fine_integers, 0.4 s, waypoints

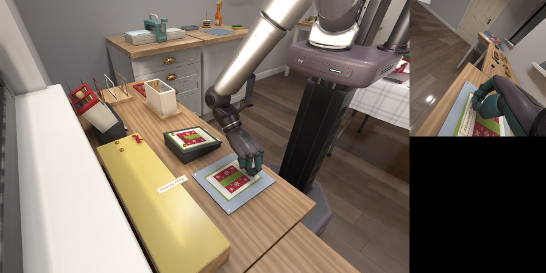R 473 73 26, 0 17 -98, 2 98 17, 0, tips 16 41 124, 23 53 125, 6 53 125, -10 43 56, -22 42 51. Base. Camera 855 337 486, -49 -63 -60, -79 62 0
47268,7326,2628,-334,-31286,-2754,0,1551,4065,12370,2262,5261,12485,635,5272,12515,-996,4306,5609,-2183,4204,5098,0,0,0

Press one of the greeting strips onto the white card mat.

47235,7426,1848,-323,-31260,-2743,28,1483,4265,12368,2260,5028,12427,618,5096,12422,-996,4256,5759,-2113,4120,5156,34,17,-1
